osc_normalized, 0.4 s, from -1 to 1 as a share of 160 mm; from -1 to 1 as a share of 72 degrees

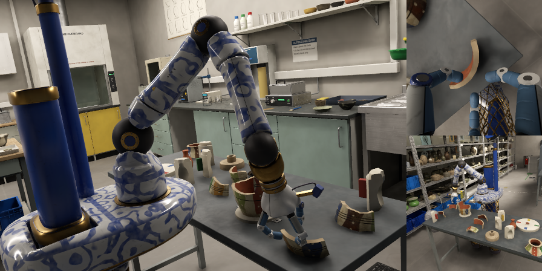R 294 -330 65, 29 -1 -96, -94 -19 -29, 44, tips 0 -30 133, 26 15 133, -26 16 133. Base. Camera -279 -873 499, 53 82 -20, 82 -56 -13

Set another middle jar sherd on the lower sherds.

[0.062, 0.002, -0.200, 0.000, 0.000, 0.007, 0.84, 0.000, 0.091, 0.000, -0.085, -0.049, 0.001, 0.084, -0.050, 0.002, 0.000, 0.000, 0.000]
